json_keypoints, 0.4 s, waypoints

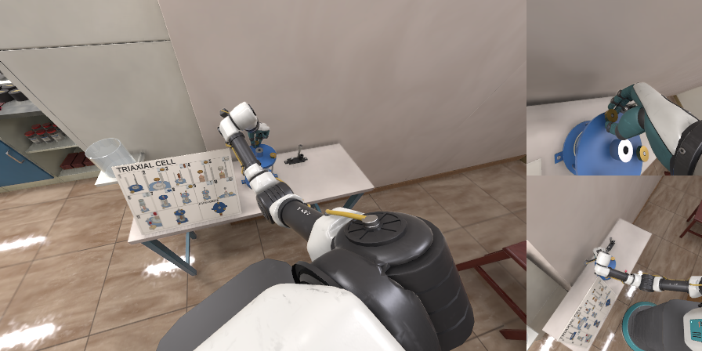R 589 -388 192, 0 1 -100, 46 -89 -1, 22, tips 14 28 124, 24 66 125, 6 64 125, -9 40 59, -21 39 54. Base. Head -35 50. Camera 59 -48 714, 52 -37 -77, -58 -81 0
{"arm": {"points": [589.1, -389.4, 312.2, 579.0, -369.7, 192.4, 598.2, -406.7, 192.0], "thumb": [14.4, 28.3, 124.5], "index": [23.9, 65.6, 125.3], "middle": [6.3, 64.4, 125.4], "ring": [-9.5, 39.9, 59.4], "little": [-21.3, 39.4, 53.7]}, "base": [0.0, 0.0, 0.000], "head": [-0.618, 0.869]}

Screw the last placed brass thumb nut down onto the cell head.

{"arm": {"points": [590.4, -389.0, 313.1, 571.6, -370.7, 193.3, 606.7, -407.3, 192.9], "thumb": [14.3, 24.1, 124.5], "index": [24.0, 70.8, 125.2], "middle": [6.5, 69.8, 125.4], "ring": [-9.5, 39.9, 60.6], "little": [-21.1, 39.3, 55.1]}}
